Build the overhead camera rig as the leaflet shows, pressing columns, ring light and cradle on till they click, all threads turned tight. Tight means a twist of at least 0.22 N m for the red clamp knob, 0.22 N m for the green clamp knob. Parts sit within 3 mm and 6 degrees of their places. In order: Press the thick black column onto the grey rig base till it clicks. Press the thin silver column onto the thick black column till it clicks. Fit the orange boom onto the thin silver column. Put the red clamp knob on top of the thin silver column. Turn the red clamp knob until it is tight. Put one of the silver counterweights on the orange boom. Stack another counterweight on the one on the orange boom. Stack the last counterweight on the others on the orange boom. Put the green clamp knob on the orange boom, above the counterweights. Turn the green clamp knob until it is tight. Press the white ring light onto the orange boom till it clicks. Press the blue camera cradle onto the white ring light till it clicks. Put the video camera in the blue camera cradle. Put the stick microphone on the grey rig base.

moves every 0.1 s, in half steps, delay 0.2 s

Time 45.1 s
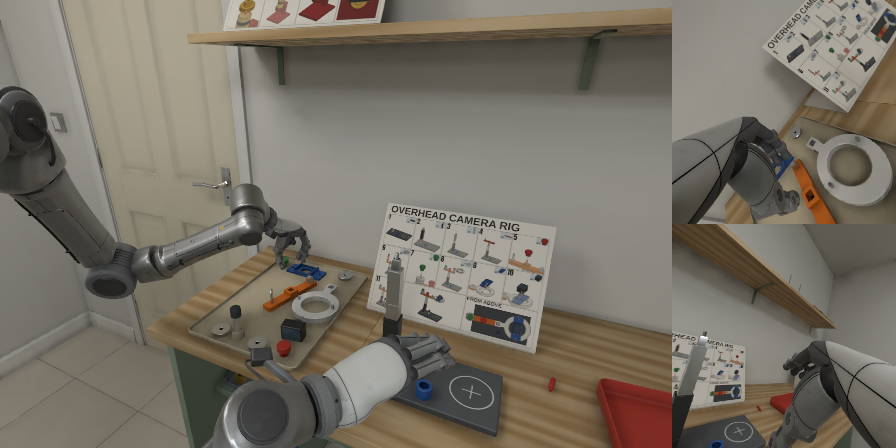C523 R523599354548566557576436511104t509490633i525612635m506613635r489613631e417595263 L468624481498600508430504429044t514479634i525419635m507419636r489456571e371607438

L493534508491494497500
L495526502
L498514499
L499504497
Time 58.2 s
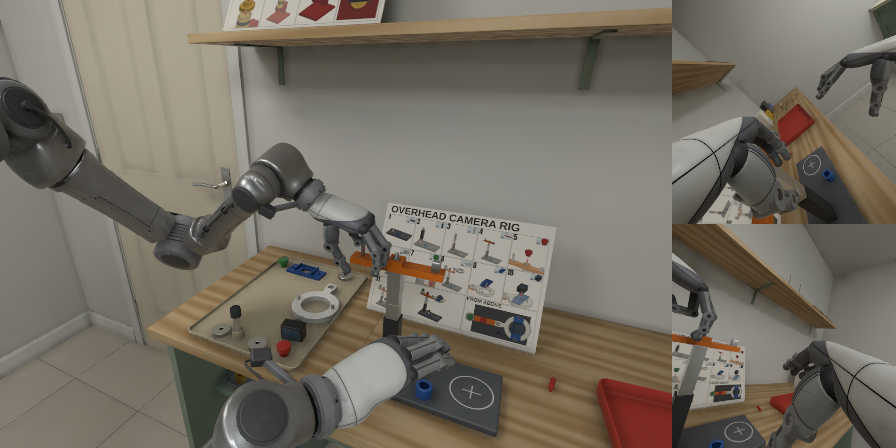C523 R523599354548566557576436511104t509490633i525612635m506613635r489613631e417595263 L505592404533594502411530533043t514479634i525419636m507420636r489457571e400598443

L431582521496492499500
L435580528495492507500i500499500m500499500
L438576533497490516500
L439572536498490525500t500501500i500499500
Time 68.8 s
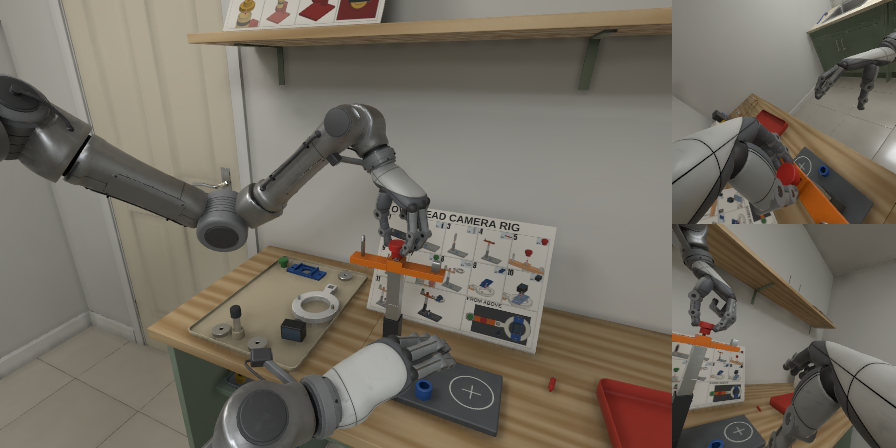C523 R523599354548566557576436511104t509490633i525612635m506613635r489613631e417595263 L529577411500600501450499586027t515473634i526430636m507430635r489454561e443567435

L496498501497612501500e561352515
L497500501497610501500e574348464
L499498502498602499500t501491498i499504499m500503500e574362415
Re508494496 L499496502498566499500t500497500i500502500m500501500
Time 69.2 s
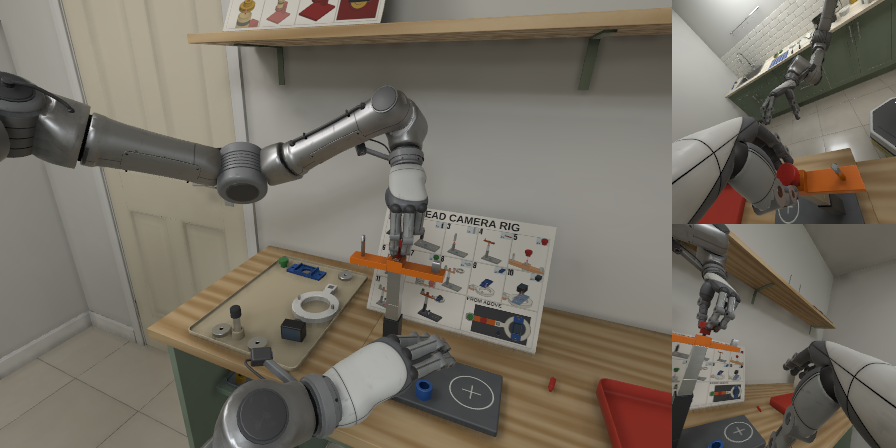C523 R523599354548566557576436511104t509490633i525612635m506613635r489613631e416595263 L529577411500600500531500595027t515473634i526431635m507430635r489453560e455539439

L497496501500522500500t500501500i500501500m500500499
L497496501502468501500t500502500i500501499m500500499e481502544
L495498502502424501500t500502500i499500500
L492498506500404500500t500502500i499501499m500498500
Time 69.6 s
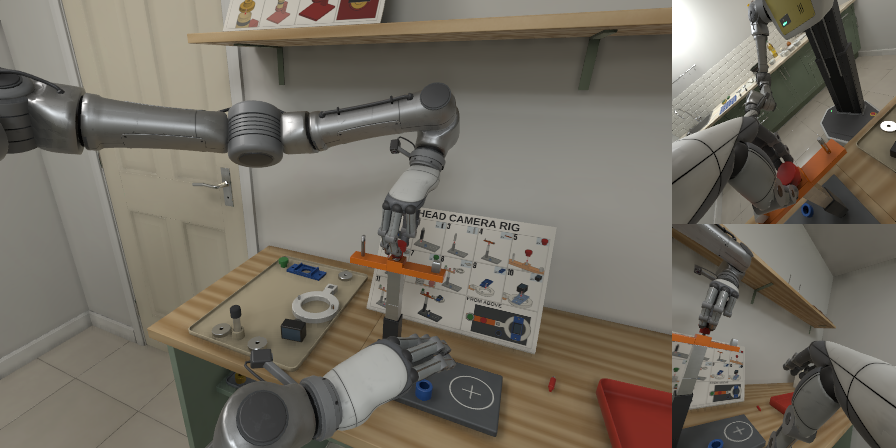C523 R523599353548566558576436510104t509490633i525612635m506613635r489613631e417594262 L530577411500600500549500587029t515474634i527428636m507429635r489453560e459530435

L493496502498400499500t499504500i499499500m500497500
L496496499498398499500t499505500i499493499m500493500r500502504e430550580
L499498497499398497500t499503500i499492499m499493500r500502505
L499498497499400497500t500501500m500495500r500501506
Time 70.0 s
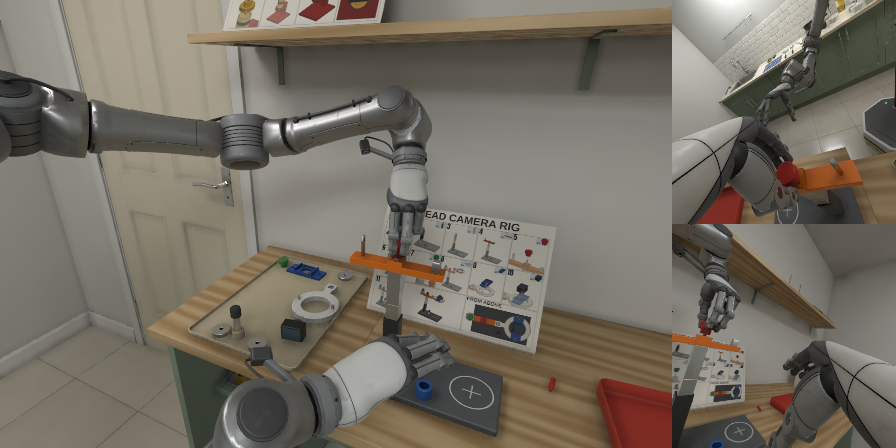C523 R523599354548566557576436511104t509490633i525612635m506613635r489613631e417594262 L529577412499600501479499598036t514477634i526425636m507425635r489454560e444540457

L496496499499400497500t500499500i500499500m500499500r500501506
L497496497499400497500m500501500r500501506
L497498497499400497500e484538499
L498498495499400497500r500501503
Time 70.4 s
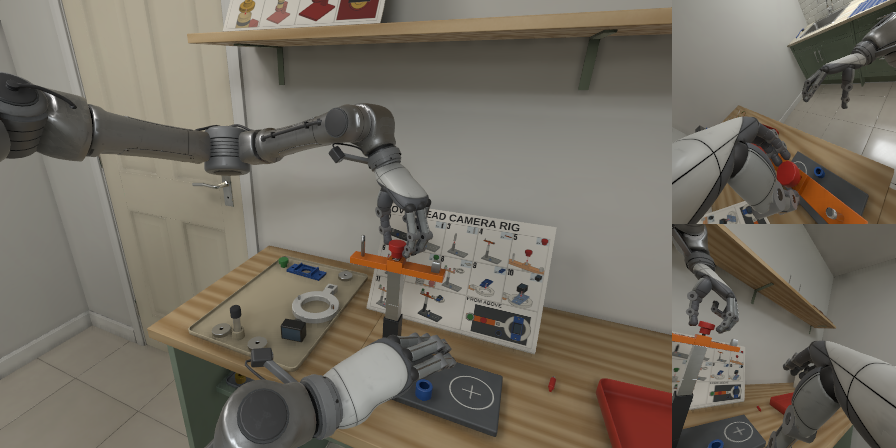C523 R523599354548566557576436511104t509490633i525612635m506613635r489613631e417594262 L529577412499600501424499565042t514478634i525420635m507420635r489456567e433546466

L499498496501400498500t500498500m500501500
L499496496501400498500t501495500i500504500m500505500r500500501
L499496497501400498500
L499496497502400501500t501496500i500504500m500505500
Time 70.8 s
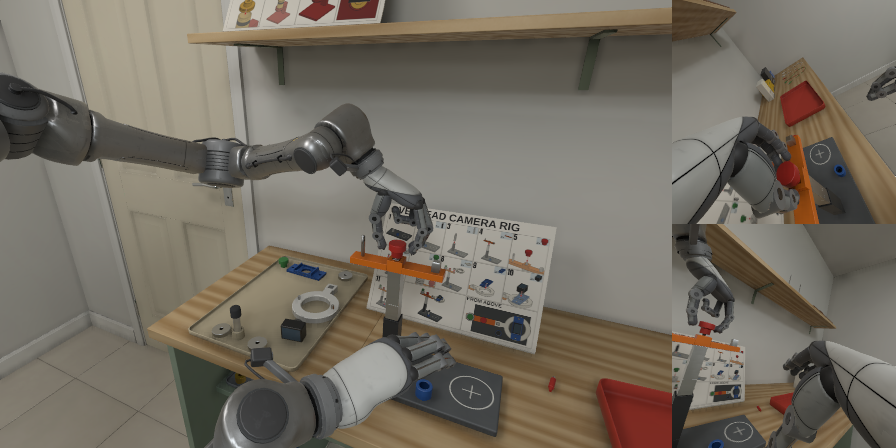C523 R523599354548566557576436511104t509490633i525612635m506613635r489613631e417594262 L529577412499600499401499489038t514476634i525422635m507422635r489457571e435554460

L497496497502406501500t500501500i500504500m500505500
L498494495503440499500i500504500m500505500
Li500504500m500505500
Li500504500m500500499
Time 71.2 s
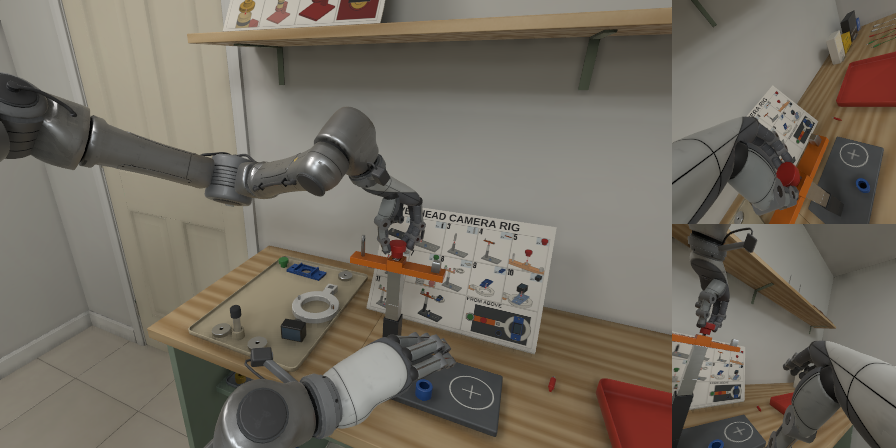C523 R523599354548566557576436511104t509490633i525612635m506613635r489613631e417594262 L529577411500600498423499436031t515474634i525426635m507428635r489456572e443558446

L496498501502498501500i500504500m500499499
Lt500498500i500499500m500502499
Lt500494499i500502499m500505499r500500498
L497498497500508500500t500494499i500501499r500500497
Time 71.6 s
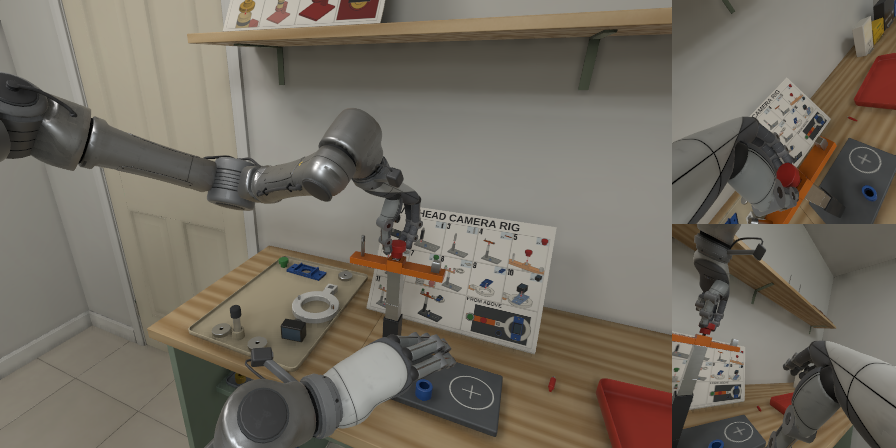C523 R523599354548566557576436511104t509490633i525612635m506613635r489613631e417594262 L529577412500600499426500432030t514475634i526429636m507428635r489456572e444558446

L498498499500548500500t500495499i500502499r500500497e479490542
L498498499500588500500t500494499i499503500r500500497
L496498499498608499500t500493499i499503500m500504499r500500497
L496498499498612499500t500492499m500505499r500500497
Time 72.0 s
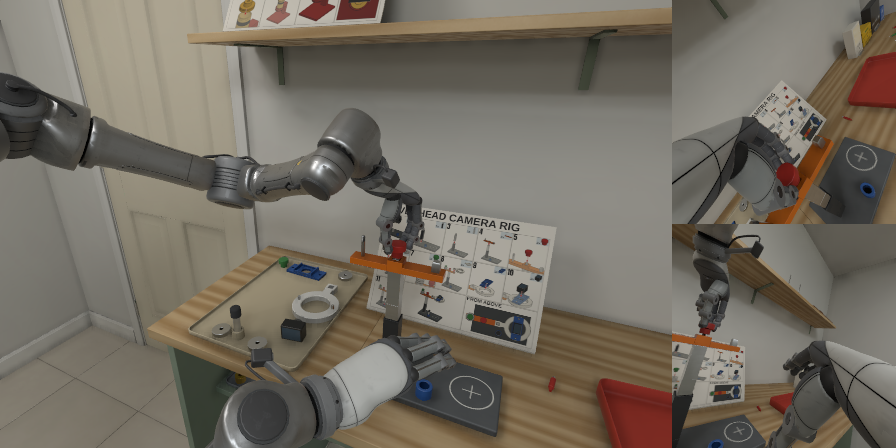C523 R523599354548566557576436511104t509490633i525612635m506613635r489613631e417594262 L529577411499600500408499460028t515473634i526429635m507430635r489456568e439556454

L496498499498612499500t500491498i499504499m500506498r500500497
L498498499496612499500t500490498i499505499r500499497
L498498499496612499500t500491498r500499497
L497498501498612499500t500491498r500499497
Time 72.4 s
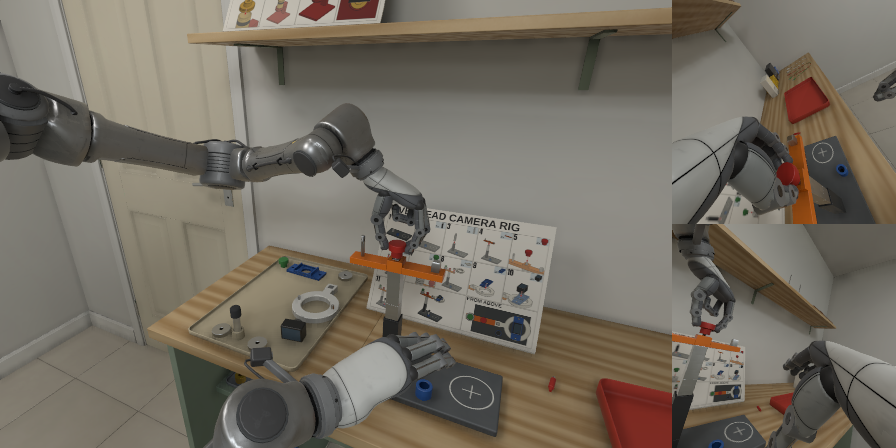C523 R523599354548566557576436511104t509490633i525612635m506613635r489613631e417594262 L529577411499600501409499541027t515472634i525429635m507430635r489456564e433548465

L498496499498612499500t500491497
L498496499498614499500t500491498i500505498r500499498
L498496499498614499500t500491498
L498496499500612500500t500491498m500507498r500498499
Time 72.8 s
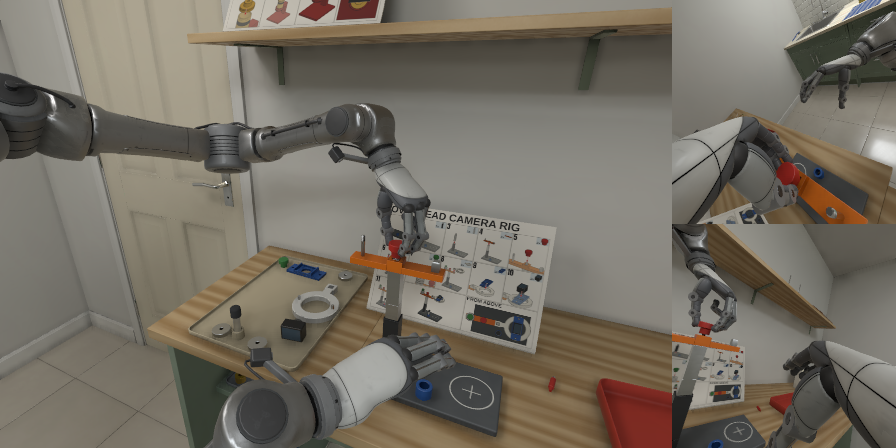C523 R523599354548566557576436511104t509490633i525612635m506613635r489613631e417594262 L529577411500600501459499591027t515472634i525429636m507429635r489455561e441540460

L499496497500612500500t500492498
L499496497502606501500t500494499i499504499m500506498
L497496497501570503500t500498500i500502500m500502500r500501500
L494496498503524503500t500501500i500501500m499500500
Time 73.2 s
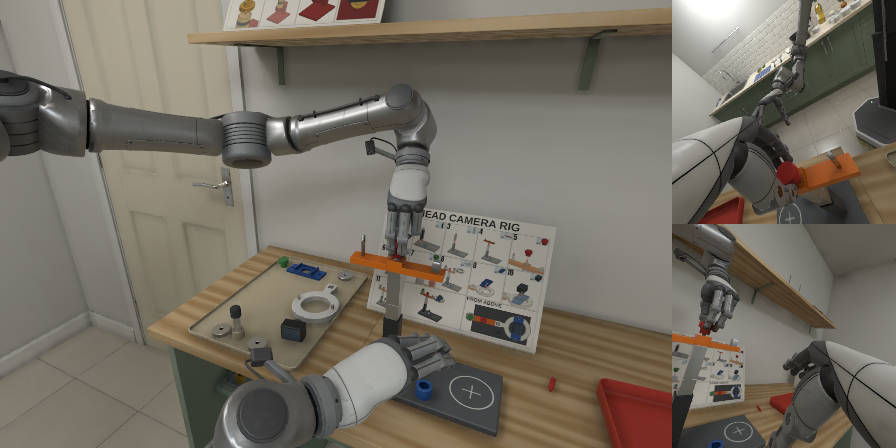C523 R523599354548566557576436511104t509490633i525612635m506613635r489613631e417594262 L529577412501600499539501592027t515471633i526428635m507429635r489453560e458530437

L494498500504468501500t500501500i500500499m500499500
L493498502502424501500t500501500i499500500m500499500
L492498506500404500500t500501500i500499500m500498500e435552609
L493496502498400499500t500503500i500497500m500496500e429544600
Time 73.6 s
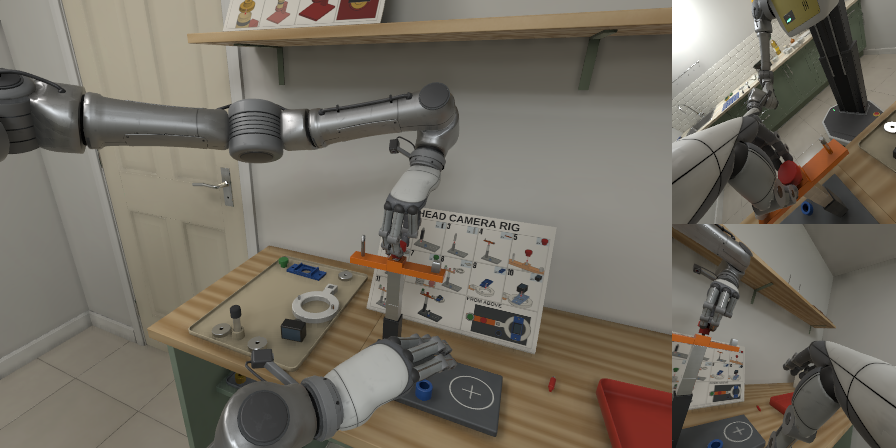C523 R523599354548566557576436511104t509490633i525612635m506613635r489613631e417594262 L529577411500600500533500594030t515473634i526427635m507428635r489454560e455533442

L497496497498400499500t499504500i500496500m500495500
L498498495498400499500t500502500i500496500m500496499
L497498497499400497500t500501500r500501502
L496498499499400497500t500501500i500499500r500501506
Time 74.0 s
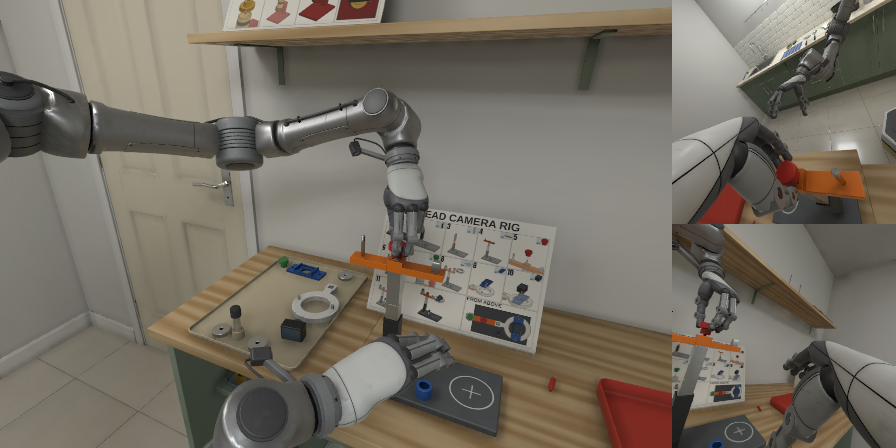C523 R523599354548566557576436511104t509490633i525612635m506613635r489613631e417594262 L529577412499600501470499595037t514476634i526423635m507423636r489454560e440540461

L497496497499400497500i499500500m500499500r500501507
L498498495499400497500i499500500r500501506
L498498495499402497500r500501505
L498498495500402500500t500499500i500502500m500501500r500501504
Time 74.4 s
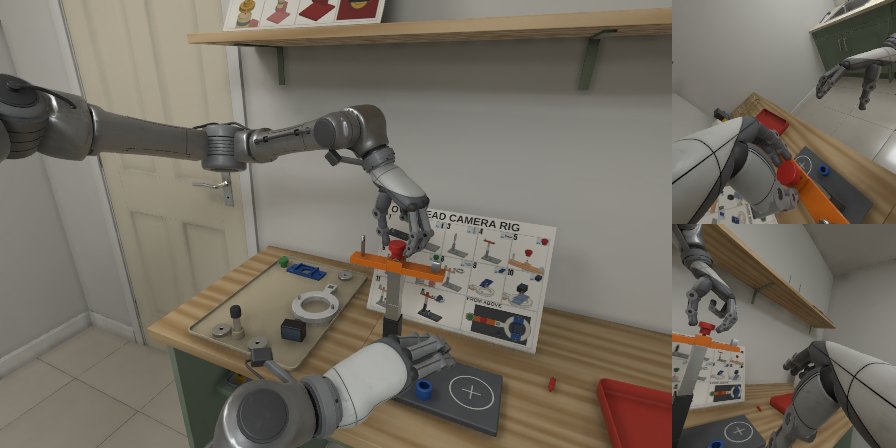C523 R523599354548566557576436511104t509490633i525612635m506613635r489613631e417594262 L529577412499600500409500542040t514477634i526421635m507421635r489456567e432545467

L499496497500400500500t501496500i500505500m500504500
L499498497503400499500
L499498497503400499500i500505500m500504500
L499496496502406501500t500497500i500505500m500504500
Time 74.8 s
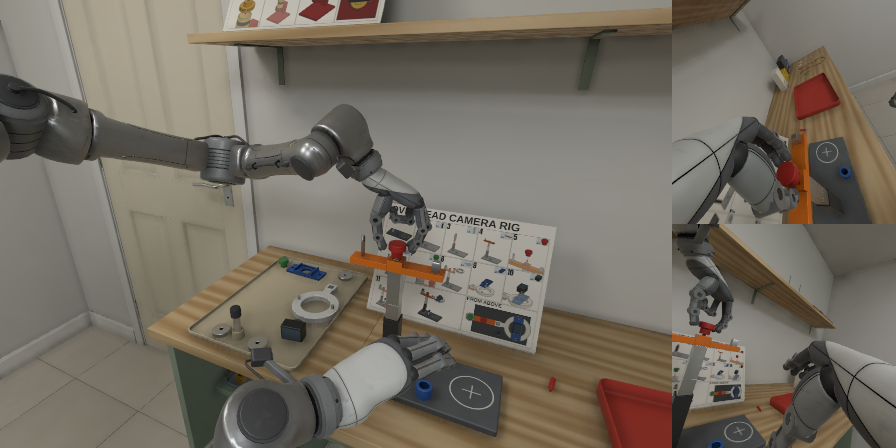C523 R523599354548566557576436511104t509490633i525612635m506613635r489613631e417594262 L529577412500600499404499472033t515474634i526425635m507424635r489457571e437552459

L498496495504440501500t500502500i500505500m500504500
Li500501500m500504500
Lm500504500
Lt500497500i500503499m500501500
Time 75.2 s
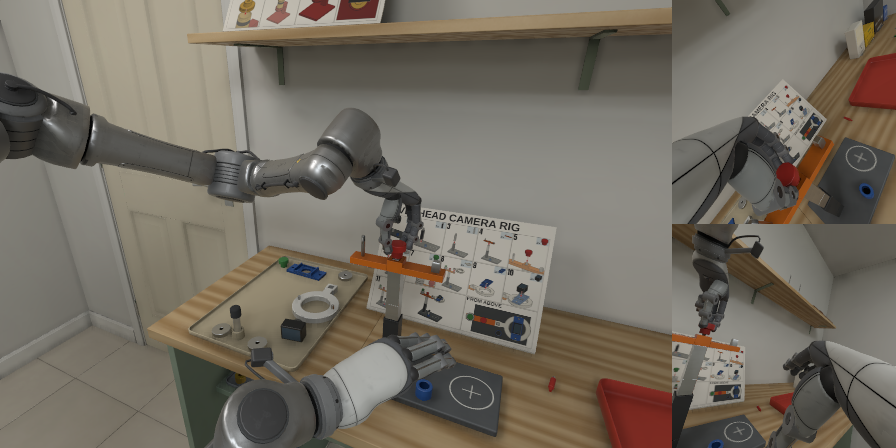C523 R523599354548566557576436511104t509490633i525612635m506613635r489613631e417594262 L529577411500600499426499433030t514474634i526429636m507428635r489457571e444555448

Lt501492499i499505499m500502499r500500498
Lt501488498i499507498m500504498r500500497
L499498497500506500500t501489498r500500497
L499498497500546500500t501490498i499508498m500505498r500500497
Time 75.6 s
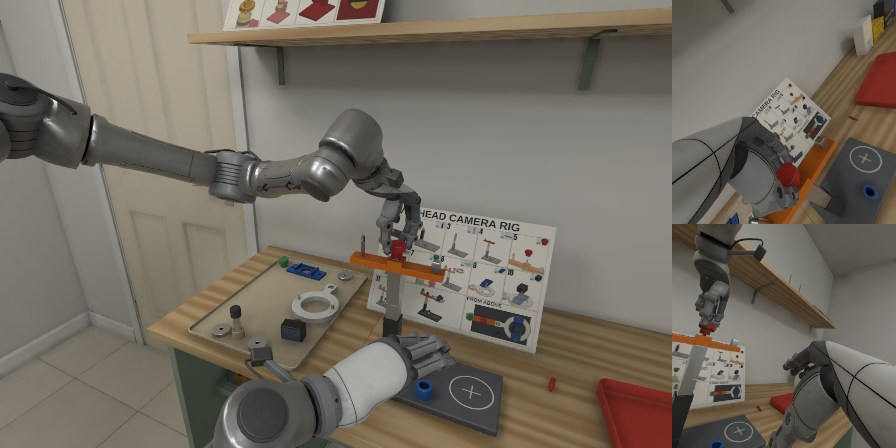C523 R523599354548566557576436511104t509490633i525612635m506613635r489613631e417594262 L529577412500600500426500433028t515473634i526429635m507429635r489457569e444555448

L496498499498588499500t500490498r500500497
L496498501498608499500t500490498r500500497
L496498499498612499500t500490498r500500497e458466568
L496498499498612499500t500490498r500499497
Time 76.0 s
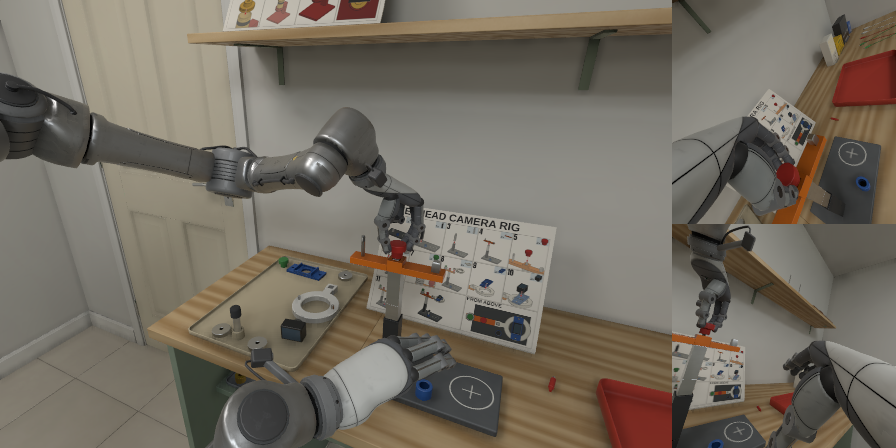C523 R523599354548566557576436511104t509490633i525612635m506613635r489613631e417594262 L529577411499600500405499470027t515473634i526430635m507429635r489457566e437552459

L496498499498612499500t500490498r500499497
L498496499496612499500t500490498
L497496501496612499500t500490498r500499498
L498496499496612499500t500490498
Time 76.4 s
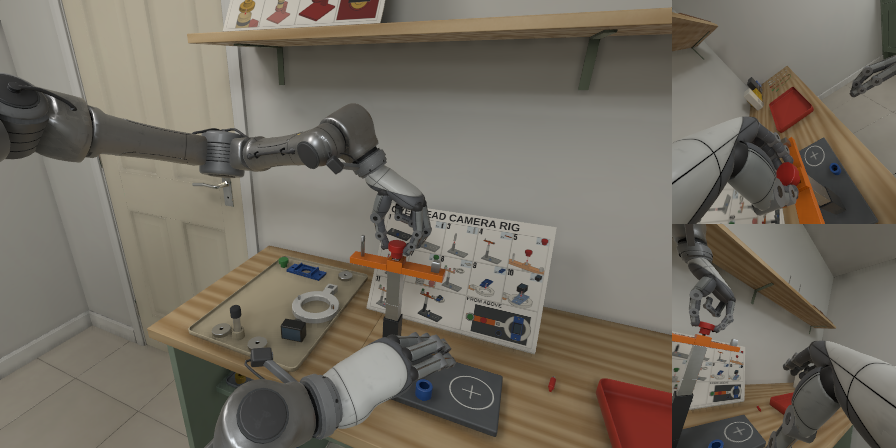C523 R523599354548566557576436511104t509490633i525612635m506613635r489613631e417594262 L529577411499600501414499550027t515472634i526430635m507429635r489456562e433543467

L498496499498612499500t500490498r500499499
L498496499500612500500t500490498r500498499
L498496499500612500500t500490498
L499498497500614500500t500491498
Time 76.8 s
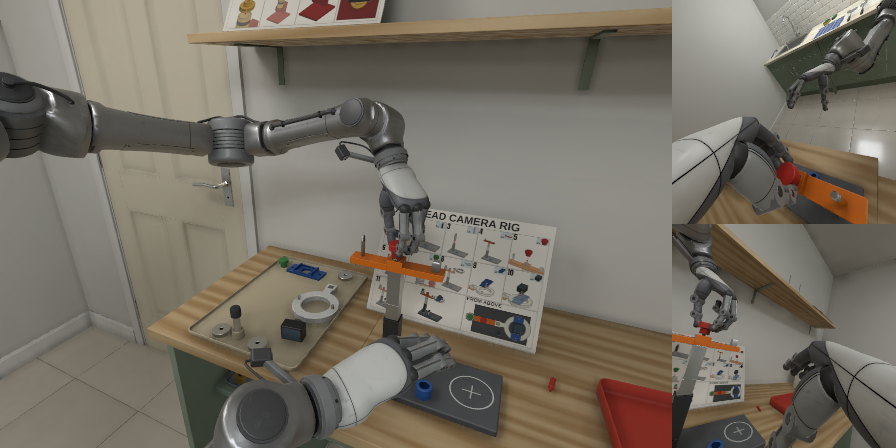C523 R523599354548566557576436511104t509490633i525612635m506613635r489613631e417594262 L529577412501600500488500599027t515472634i526429636m507429635r489454561e445537457

L499498497502606501500t500493499i499507499m500504499
L497496497501570503500t500498500i499503500m500502500
L496496499501524503500t500501500i500501500m500501500
L496498501504468501500t500501500i500500499m500499500
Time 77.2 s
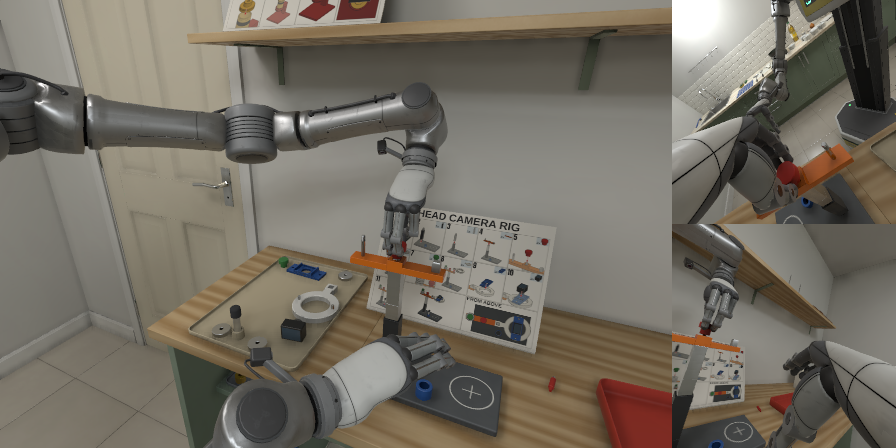C523 R523599354548566557576436511104t509490633i525612635m506613635r489613631e417594262 L529577411501600498555501583028t515471634i527428636m507428635r489453560e460527433

L493500502502424501500t500501499i500500499
L490498503500404500500t500502500i499500500m500498500r500501500
L493496502500400500500t499503500i499498500m500497500e431538601
L496496499498398499500t499505500i499493499m500494499r500502503
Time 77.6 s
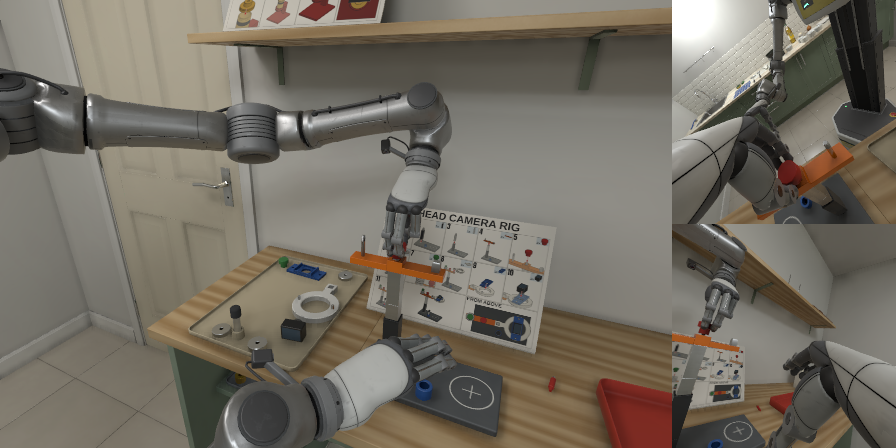C523 R523599354548566557576436511104t509490633i525612635m506613635r489613631e417594262 L529577411500600500525500597030t515473634i527427636m507427635r489453560e451534448

L498498495498400499500t499503500i499493499m500494499r500502506
L495498496498400499500i499495499m500496500r500502508
L495498496498400499500i500499500r500501506
L495498496499400497500i500502500r500501505
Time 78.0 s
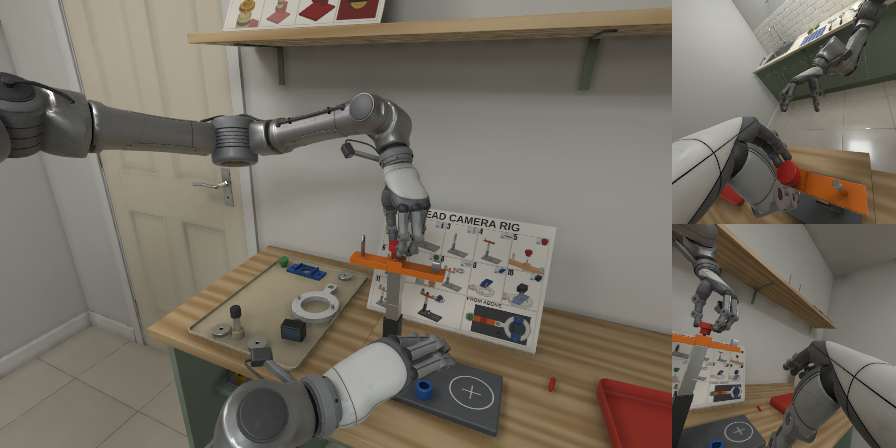C523 R523599354548566557576436511104t509490633i525612635m506613635r489613631e417594262 L529577412499600501445499584041t514477634i525419635m507420635r489456566e437539465

L497498497499402497500m500501500
L498498495499402497500r500500502
L498500495500400500500t500499500m500501500
L499498497500398500500t501496500i500504500m500504500
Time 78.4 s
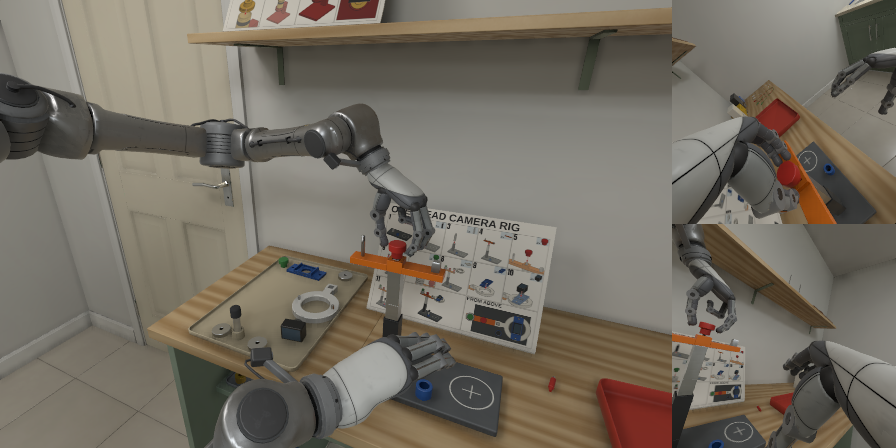C523 R523599354548566557576436511104t509490633i525612635m506613635r489613631e417594262 L529577412499600500406500535041t514477634i525421635m507421635r489457570e432544468

L499498497503400499500m500505500
L497498497503400499500t501496500i500504500
L498496495502406501500t500497500i500504500m500505500
L498496495502440501500t500502500i500504500m500505500
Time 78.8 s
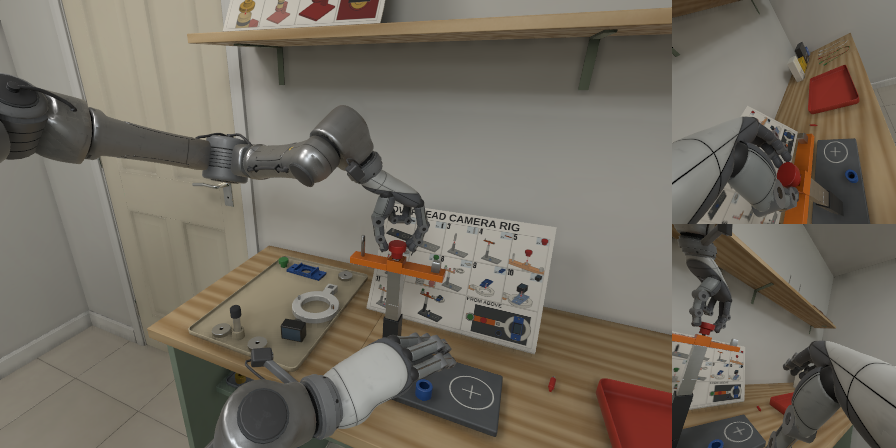C523 R523599354548566557576436511104t509490633i525612635m506613635r489613631e417594262 L529577412500600498411499454033t515474634i525425635m507425635r489457571e440550457

Li500504500m500505500
Li500504500m500499500
Li500504500
Lt500499500i500499500m500502499
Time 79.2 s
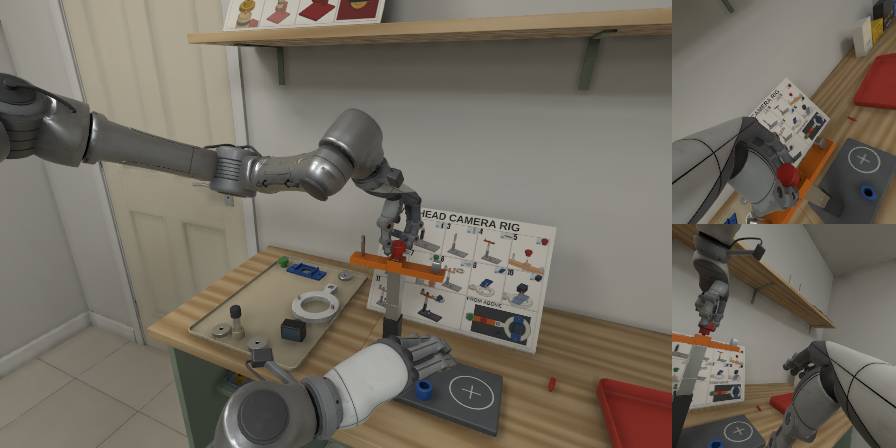C523 R523599354548566557576436511104t509490633i525612635m506613635r489613631e417594262 L529577411500600499426499433031t514475634i525429635m507429636r489457571e444552450

Lt500494499i500501499m499505499r500500499
Lt501490499i499504499m499507499r500500497
L496498499500506500500t501489498i499505499m499506498
L496498499500546500500t500490498m500506498r500500497
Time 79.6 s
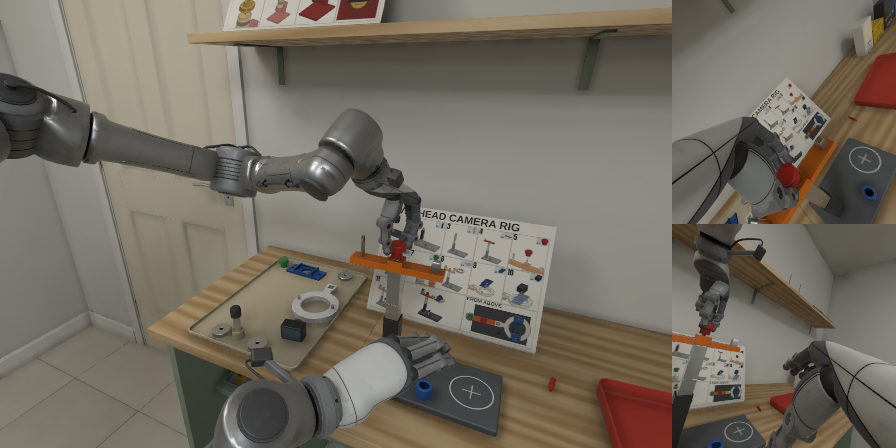C523 R523599354548566557576436511104t509490633i525612635m506613635r489613631e417594262 L529577411500600499426500433028t515473634i526429635m507429635r489456570e444552450

L496498499500588500500t500489498i499506499m500507498r500500497
L496498501500608500500t500490498r500500497
L496498501498612499500t500490498r500500497e456466565
L498498499498614499500t500490498r500499497
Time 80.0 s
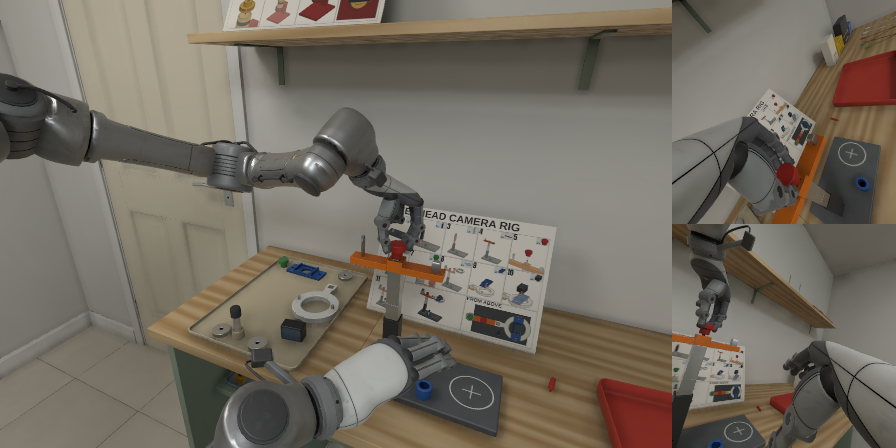C523 R523599354548566557576436511104t509490633i525612635m506613635r489613631e417594262 L529577411499600500402499480027t515472634i525430636m506430636r489456566e437549461

L498500499498614499500t500490498m500508497r500499497
L497498501496612499500t500490498r500499497
L497498501496612499500t500490498
L499498502498612499500t500490498m500507498r500499498
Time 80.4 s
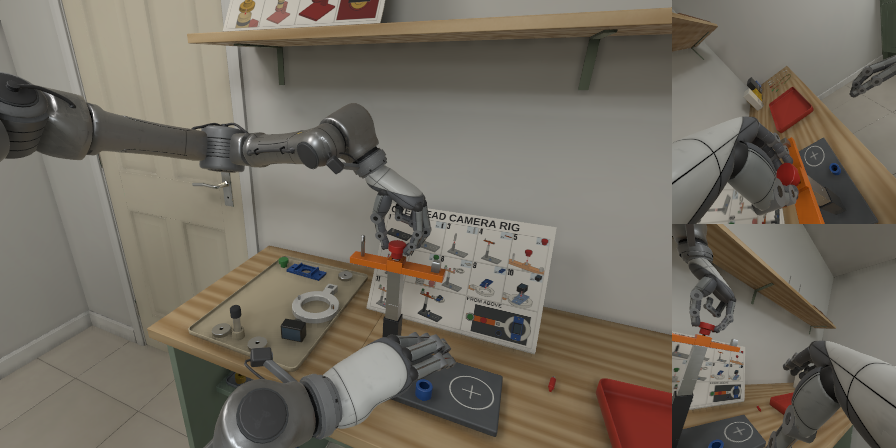C523 R523599354548566557576436511104t509490633i525612635m506613635r489613631e417594262 L529577411499600501419499559027t515473634i525430636m506430635r489455562e433540468

L499498502498612499500t500490498
L498498499498612499500t500490498r499498499
L500498500498614499500t499490498
L500498500500614500500t499490498
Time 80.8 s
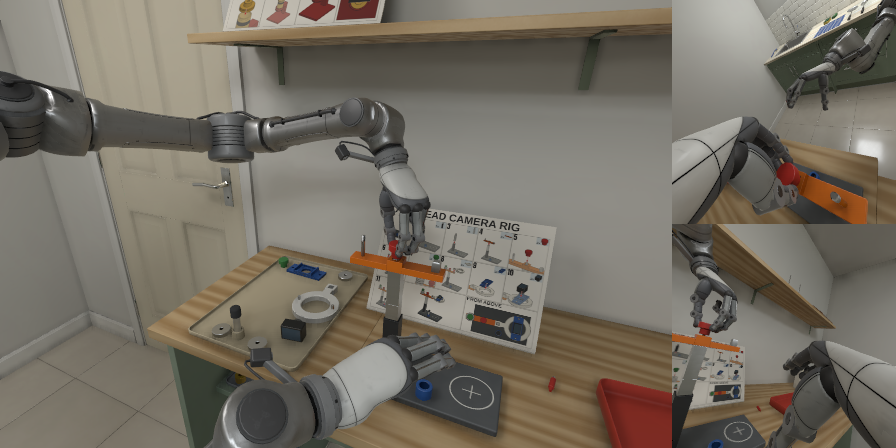C523 R523599354548566557576436511104t509490633i525612635m506613635r489613631e417594262 L529577411500600500478500598027t515472634i526430636m507430636r489454560e445535457

L499498497502606501500t499493499i499505499m500506498
L497498497502570501500t500498499i500503499m500502499
L494498498504524501500t500501500i500501500m500499500
L493498502504468501500t500501500
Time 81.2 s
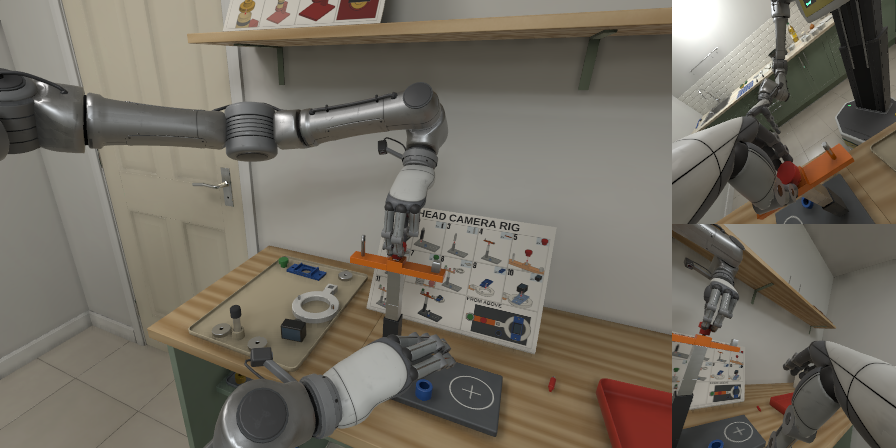C523 R523599354548566557576436511104t509490633i525612635m506613635r489613631e417594262 L529577411501600498553501585027t515472634i526428636m507430636r488453560e460526433

L494500504502424501500t500501500i499500500m500498500
L492498504500404500500t500501500i499500500m500498500e433542614
L493496502498400499500t499503500i499498499m500496500
L496496499498400499500t499506500i500493499m500492500r501502503
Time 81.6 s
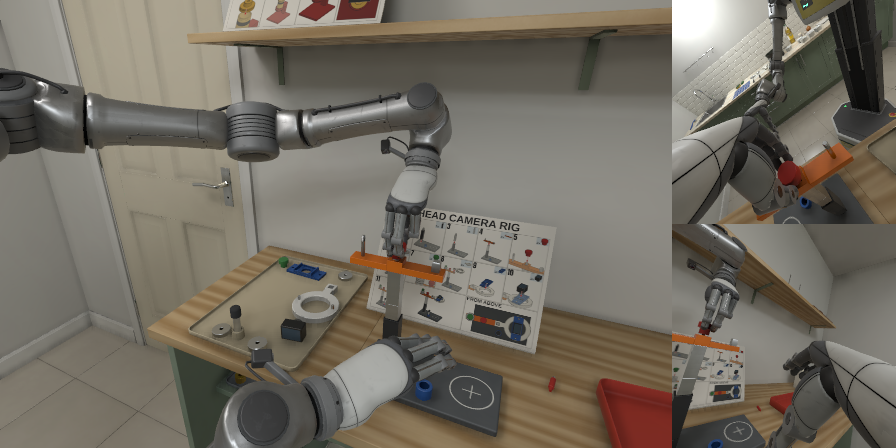C523 R523599354548566557576436511104t509490633i525612635m506613635r489613631e417594262 L529577411500600501525499597030t515473634i526427636m507428636r488453560e451533449

L499498497498400499500t499504500i500492499m500492499r501501505
L497498497499398497500t500502500i500495499m500496499r500501506
L497498497499400497500i500499500r500501506
L495496496499400497500i500502500m500502500r500501505
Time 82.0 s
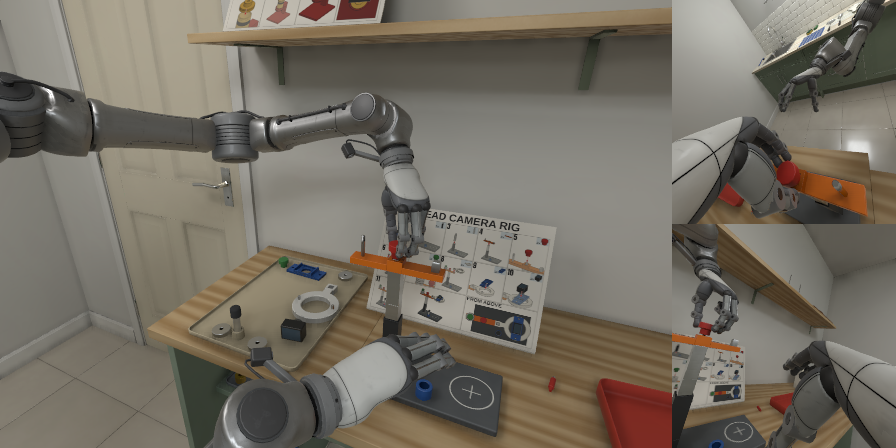C523 R523599354548566557576436511104t509490633i525612635m506613635r489613631e417594262 L529577412499600501445498584043t514478634i525419635m507419635r489454565e437537466

L497498497499400497500r500502504
L499498497499402497500r500501503
L499498496501402498500t500499500m500501500
L499498496501400498500t501496500i500504500m500504500
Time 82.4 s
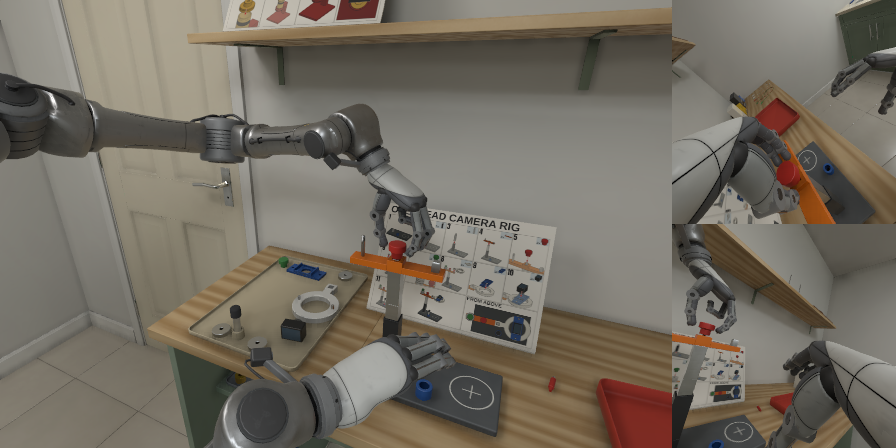C523 R523599354548566557576436511104t509490633i525612635m506613635r489613631e417594262 L529577412499600499403499526041t514478634i525421635m507421635r489457570e432541469

L499498497503400499500m500505500
L499498497502400501500t501496500i500504500m500505500
L497496497502406501500t501496500i500504500m500505500
L497496497503442499500t500501500i500504500m500505500
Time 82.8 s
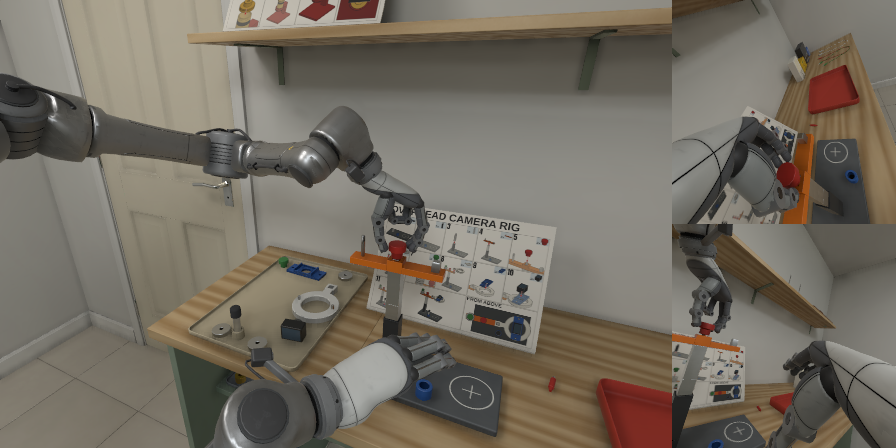C523 R523599354548566557576436511104t509490633i525612635m506613635r489613631e417594262 L529577412500600498411499454033t514474634i525425635m507426635r489456571e440548458

L497496497504478499500i500504500m500505500
Li500504500m500499500
Li500504500
Lt500498500i500500499m500502499
